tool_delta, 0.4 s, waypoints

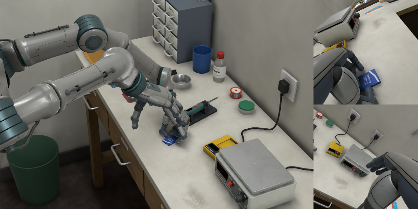R -2 829 1080, 0 100 0, 95 0 31, 93, tips 15 -10 122, 21 103 119, 4 105 123, -13 105 119, -28 101 98. L 48 1148 1378, -13 97 -22, -69 7 72, 20, tips 17 -21 105, 16 -76 105, 7 -37 86, -9 -31 79, -18 -32 70. Camera 1148, 0 58 81, 100 0 0

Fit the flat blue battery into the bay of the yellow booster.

R501500500 L500502502500500500492t500495498i501509500m500500500r500500499l501500501
